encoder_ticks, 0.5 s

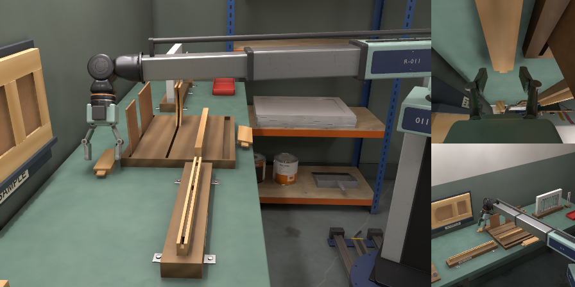R joints 53 88 275 255 24 -87 -88, 720 -742 17, 34 23 -91, -55 83 0, 64. Torso joints 591. Base. Camera 1361 23 441, -78 -50 -38, -54 84 0
2654,3052,275,255,2322,1056,1051,64,591,0,0,2048

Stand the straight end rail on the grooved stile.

2654,3036,276,256,2322,1071,1045,64,591,0,0,2048
